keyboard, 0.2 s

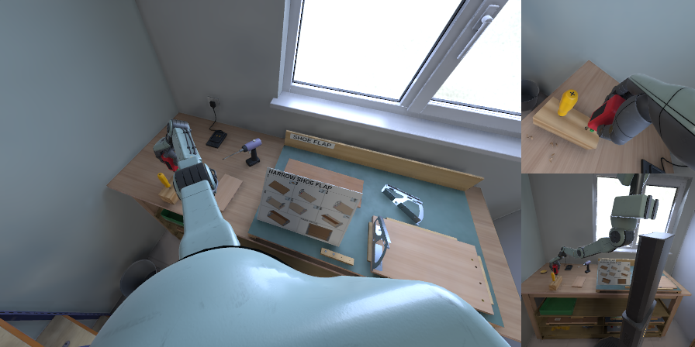R -446 745 624, 0 100 0, -93 0 36, 36, tips 19 28 148, 30 82 150, 8 83 149, -13 51 67. Base. Head -26 54. Camera 935, 0 80 59, 100 0 0

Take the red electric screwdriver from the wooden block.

> r22 x15
